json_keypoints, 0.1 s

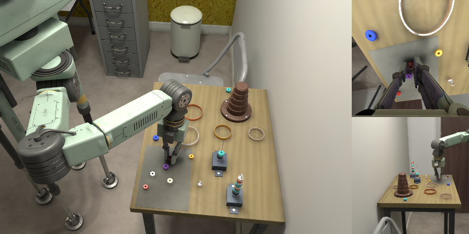R 608 64 28, 4 -16 -99, 97 25 0, 15. Base. Camera 911 -391 875, -34 54 -77, 84 54 1
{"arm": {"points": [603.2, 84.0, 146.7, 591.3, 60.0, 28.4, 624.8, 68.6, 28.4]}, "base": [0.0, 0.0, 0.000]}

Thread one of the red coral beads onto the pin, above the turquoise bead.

{"arm": {"points": [611.2, 89.1, 167.7, 603.1, 64.9, 49.4, 632.1, 74.9, 49.4]}}
